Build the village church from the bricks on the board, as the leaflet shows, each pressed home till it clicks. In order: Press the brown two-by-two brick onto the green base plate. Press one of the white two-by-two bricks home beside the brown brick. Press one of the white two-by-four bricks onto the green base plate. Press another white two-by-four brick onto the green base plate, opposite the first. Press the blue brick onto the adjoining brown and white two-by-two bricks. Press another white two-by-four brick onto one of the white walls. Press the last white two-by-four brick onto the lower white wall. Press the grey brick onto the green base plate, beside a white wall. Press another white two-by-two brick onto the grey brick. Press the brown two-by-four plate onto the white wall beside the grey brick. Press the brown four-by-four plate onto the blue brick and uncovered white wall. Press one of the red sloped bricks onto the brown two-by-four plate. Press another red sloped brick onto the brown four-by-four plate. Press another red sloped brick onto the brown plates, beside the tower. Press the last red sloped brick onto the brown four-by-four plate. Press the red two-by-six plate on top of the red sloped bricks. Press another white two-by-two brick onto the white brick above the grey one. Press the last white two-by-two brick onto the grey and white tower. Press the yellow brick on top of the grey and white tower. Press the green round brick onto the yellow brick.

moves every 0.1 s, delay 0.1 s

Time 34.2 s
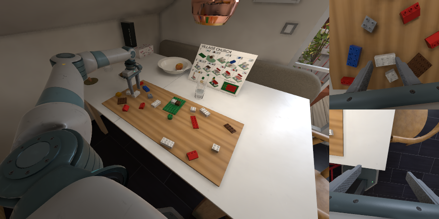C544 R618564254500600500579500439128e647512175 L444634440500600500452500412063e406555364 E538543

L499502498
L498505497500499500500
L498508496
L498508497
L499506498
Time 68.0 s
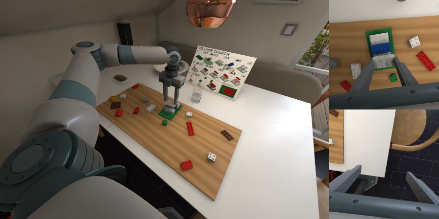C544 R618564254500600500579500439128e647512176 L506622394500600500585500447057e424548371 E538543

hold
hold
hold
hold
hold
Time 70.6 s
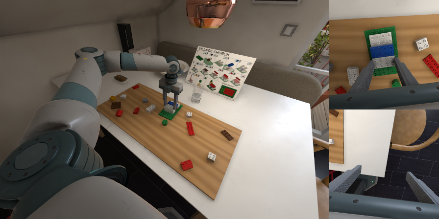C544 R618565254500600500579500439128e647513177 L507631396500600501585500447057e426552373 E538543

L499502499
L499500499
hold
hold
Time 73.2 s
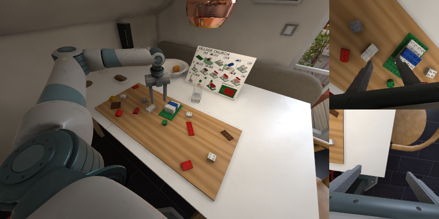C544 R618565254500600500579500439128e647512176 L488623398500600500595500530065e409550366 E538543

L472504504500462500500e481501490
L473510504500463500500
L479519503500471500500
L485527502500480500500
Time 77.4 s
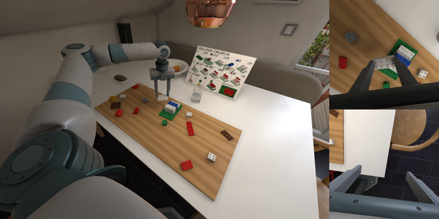C544 R618565254500600500579500439128e647512176 L497618405500600500599500512057e419548370 E538543

L524499505500525500500e526497508
L524499505500525500500e527500508
L524498504501525500500e526499507
L524499505501525500500
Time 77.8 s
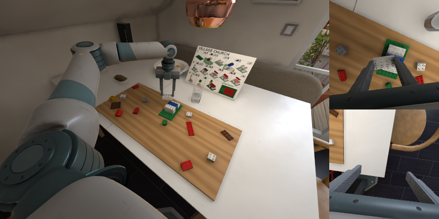C544 R618565254500600500579500439128e647512176 L505618407500600500599500484057e427547372 E538543

L525500504501526500500
L524504505500525500500
L523509504500524500500
L518514503500519500500
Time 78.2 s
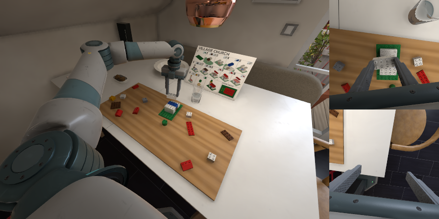C544 R618564254500600500579500439128e647512176 L511618409500600500592500461057e433546374 E538543

L512514502500513500500
L506511501
L502507500
hold
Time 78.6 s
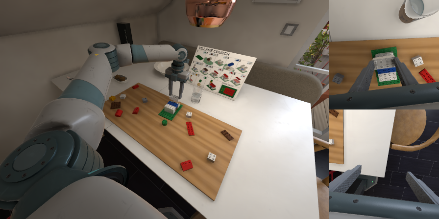C544 R618564254500600500579500439128e647512175 L515623409499600500585501448057e438549375 E538543

hold
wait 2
L500502499500499500500
L500506498
L500511498
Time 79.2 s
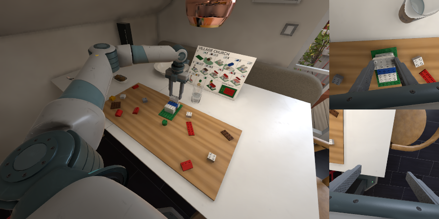C544 R618564254500600500579500439128e647512175 L515624410500600500585500448057e438550375 E538543

L500514497500499500500
L499513498
L499510498
L499506498
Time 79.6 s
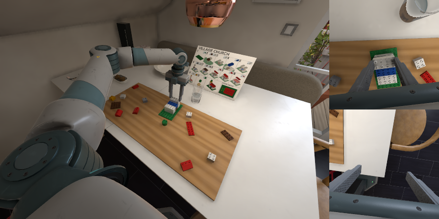C544 R618564254500600500579500439128e647512175 L516628409499600500586501449057e438552375 E538543

L499504498
L499503499
hold
L500503499
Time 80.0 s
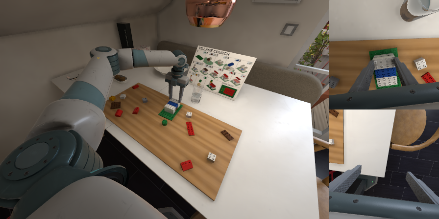C544 R618564254500600500579500439128e647512175 L515630409499600500586500449057e438552375 E538543

L500505499
L500512499
L500518499e503507501
L499520499e503507501
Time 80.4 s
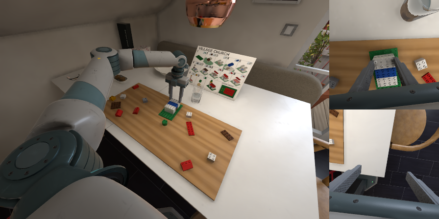C544 R618565254500600500579500439128e647512176 L516631409499600500586501449057e439553376 E538543

L499517499
L499508499500500500500
L499502499
L499500499
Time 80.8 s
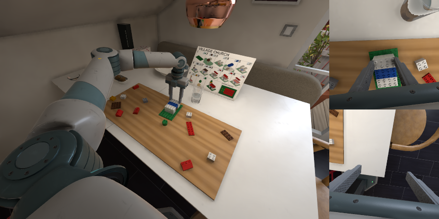C544 R618565254500600500579500439128e647513177 L516631410500600500586500449057e439553376 E538543

hold
hold
hold
hold
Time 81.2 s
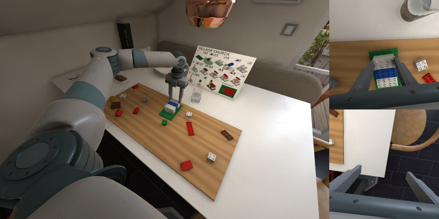C544 R618565254500600500579500439128e647512176 L516631409500600500586500449057e438552375 E538543

hold
L499500499500500500510
L499500499500500500508
hold
hold
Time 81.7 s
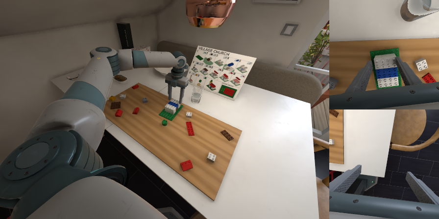C544 R618565254500600500579500439128e647512176 L516631409500600500586500449065e438552375 E538543

L499499499
L499495499
L498489500
L490479502500503500500
L480472504500508500500
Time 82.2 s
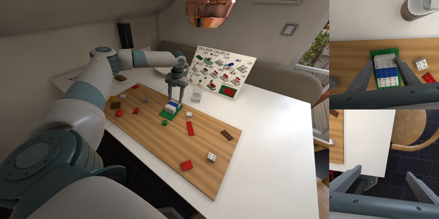C544 R618565254500600500579500439128e647512175 L515630409500600500586500449065e437552375 E538543

L463475508500514500500
L449483511500519500496e462493491
L438493514500522500500
L433499515500524500492
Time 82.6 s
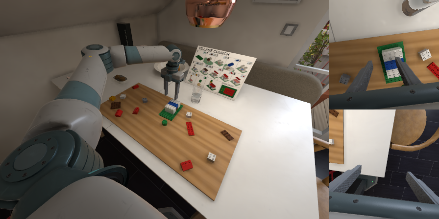C544 R618565254500600500579500439128e647512176 L506623411500600500579500439061e430550373 E538543

L432505515500525500500
L432508515500525500493
L433511515500524500500
L435514514500523501500e465504484
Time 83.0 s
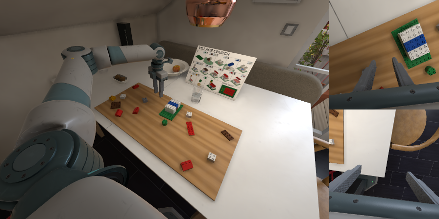C544 R618564254500600500579500439128e647512175 L483624416500600500558500418046e411551367 E538543

L443518512500521501500e471505486
L454521509500517501500
L470521506500511500500
L484517503501506500497
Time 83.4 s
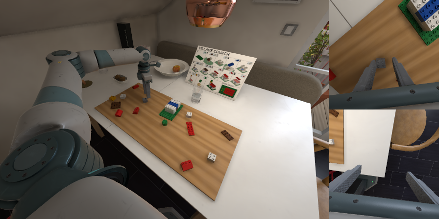C544 R618564254500600500579500439128e647512176 L467629420500600500540500409046e404552363 E538543

hold
L498504499
hold
hold
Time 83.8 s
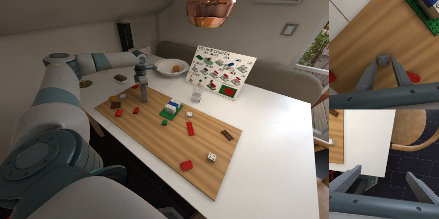C544 R618564254500600500579500439128e647512176 L463634421500600500535500407043e402554362 E538543

L500499499
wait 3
L500502499
L500506499
L499512499
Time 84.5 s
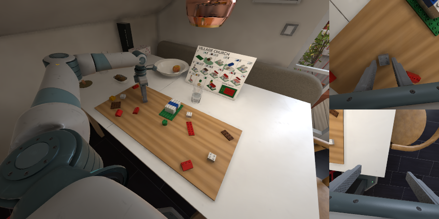C544 R618564254500600500579500439128e647512176 L463634421500600501536501407043e402554362 E538543

L499516499500499500500
L499515499
L500512499
L500507499500500500500
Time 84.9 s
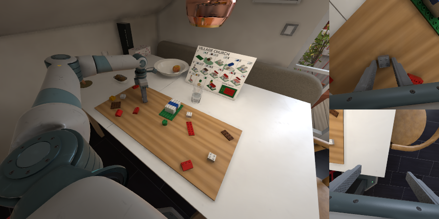C544 R618564254500600500579500439128e647512176 L463639421500600500536500407043e403556362 E538543

L500503499
hold
L500499499500500500460
L500498499500500500460
